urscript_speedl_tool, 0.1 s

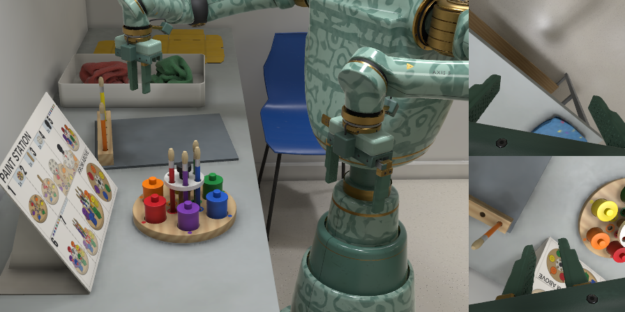R -223 589 1548, 0 100 -1, 82 0 -57, 29. L 216 571 1014, -1 100 0, 54 0 -84, 110. Base. Camera 843, 1 45 89, 100 -1 0

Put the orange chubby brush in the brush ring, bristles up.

speedl(in_tool([0.002, -0.224, -0.002, -0.02, -0.04, 0.07]), a=5) # right
rq_move(187) # right
speedl(in_tool([0.000, 0.000, 0.000, 0.00, 0.00, 0.00]), a=5) # left
rq_move(0) # left
set_base([0.000, 0.000, 0.00])
